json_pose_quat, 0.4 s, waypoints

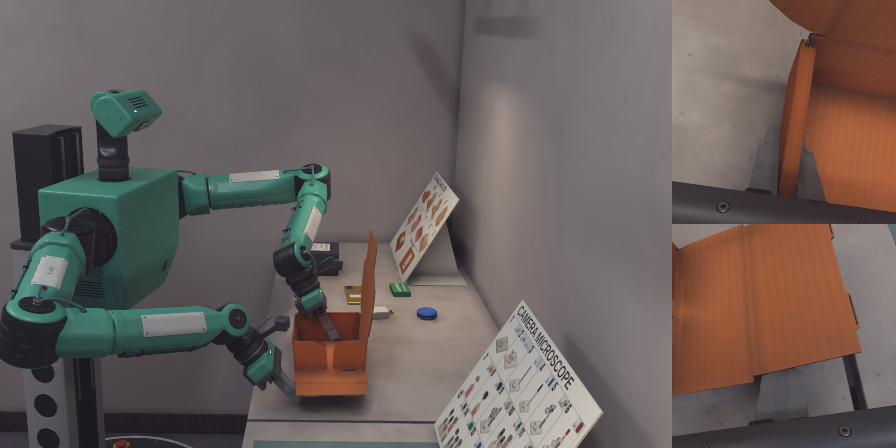R 597 -298 24, 64 19 -75, 26 -97 -2, 0. L 596 32 22, 51 2 -86, 24 -96 13, 9. Base. Camera 969 -1652 757, -21 94 -26, 98 22 2
{"right": {"position": [0.597, -0.298, 0.024], "rotation": [0.058, -0.927, -0.117, -0.351], "gripper": 0.000}, "left": {"position": [0.596, 0.032, 0.022], "rotation": [0.029, 0.955, 0.136, 0.260], "gripper": 0.009}, "base": [0.000, 0.000, 0.000]}

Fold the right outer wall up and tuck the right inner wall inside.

{"right": {"position": [0.594, -0.281, 0.066], "rotation": [0.151, -0.925, -0.149, -0.315]}, "left": {"position": [0.595, 0.030, 0.022], "rotation": [-0.004, 0.958, 0.125, 0.258], "gripper": 0.000}}
